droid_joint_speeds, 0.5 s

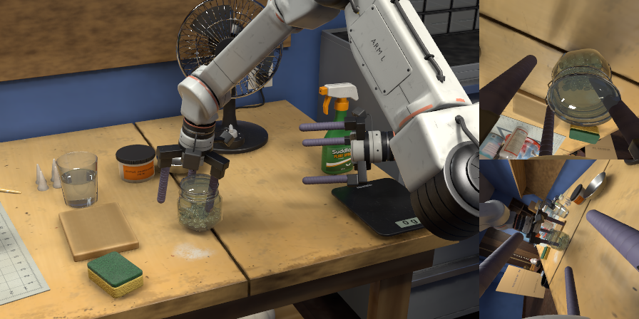R joints 86 30 71 105 139 -24 -33, 637 168 138, 48 87 -10, 86 -49 -17, 116. L joints 133 0 -22 92 32 -38 -78, 674 426 65, 18 12 -98, -82 -54 -21, 98. Torso joints 632. Camera -535 812 746, 83 -35 -43, -39 -92 0

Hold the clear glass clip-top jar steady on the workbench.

[0.00, 0.00, 0.00, 0.00, 0.00, 0.00, 0.00, 0.00, 0.18, 0.13, 0.18, 0.24, -0.18, 0.19, -0.69, 0.50, -0.001]
